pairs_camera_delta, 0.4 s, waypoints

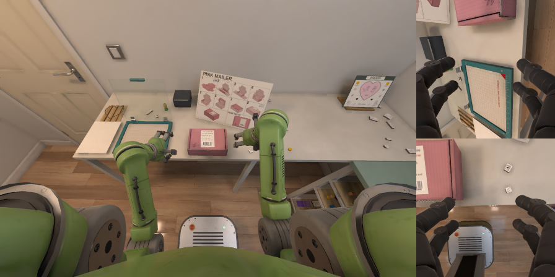R 180 18 641, 0 22 98, 100 2 0, 79, tips 18 -48 147, 18 48 147, -18 47 147, -18 -48 147. L -194 32 648, 10 -9 99, -12 99 10, 80, tips 18 48 146, 18 -48 147, -18 -48 147, -18 48 146. Base. Head 0 56. Camera 720, 0 -57 -82

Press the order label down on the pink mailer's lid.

R: position x=+0 y=-1 z=+2 rotation rx=+0.1 ry=+0.6 rz=-0.2 grip=+1 thumb thumb_x=+0 thumb_y=+0 thumb_z=+0 index index_x=+0 index_y=+1 index_z=+0 middle middle_x=+0 middle_y=+1 middle_z=+0 ring ring_x=+0 ring_y=+0 ring_z=+0 | L: position x=-1 y=+0 z=+1 rotation rx=-0.1 ry=+0.0 rz=+0.0 grip=-1 thumb thumb_x=+0 thumb_y=+0 thumb_z=+0 index index_x=+0 index_y=+0 index_z=+0 middle middle_x=+0 middle_y=+0 middle_z=+0 ring ring_x=+0 ring_y=+0 ring_z=+0 | base forward=+0 left=+0 turn_left=+0.0
